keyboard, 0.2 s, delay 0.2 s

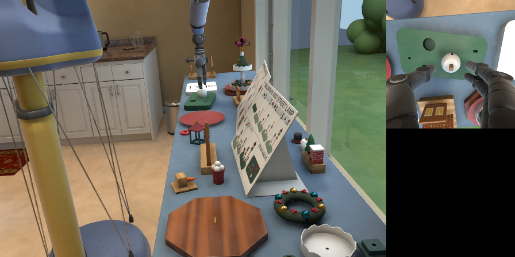R 16 451 2000, 0 100 1, 15 -1 99, 68, tips 0 -46 177, 15 44 178, -15 44 178. Base. Camera 570, -3 35 94, 100 8 0

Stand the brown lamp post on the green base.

> a1 r23 s25 q2 x22 thumb 0 10 0 index 0 -10 0 middle 0 -10 0
